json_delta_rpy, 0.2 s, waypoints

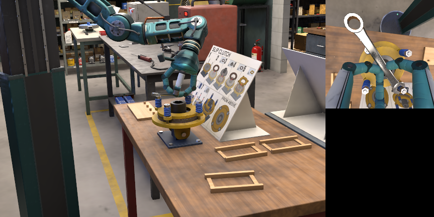R 462 243 162, -19 -24 -95, -66 75 -5, 9, tips 0 -8 135, 21 12 137, -6 3 136. Base. Camera 1456 -641 529, -74 61 -29, 65 76 -4

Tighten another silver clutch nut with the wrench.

{"arm": {"position": {"x": 7.6, "y": -10.5, "z": -0.1}, "rotation": {"roll": 0.0, "pitch": 0.0, "yaw": 0.5}, "grip": 0.00, "thumb": {"thumb_x": 0.0, "thumb_y": 2.6, "thumb_z": -1.5}, "index": {"index_x": -5.8, "index_y": -3.3, "index_z": -3.7}, "middle": {"middle_x": 5.7, "middle_y": -2.8, "middle_z": -4.3}}}
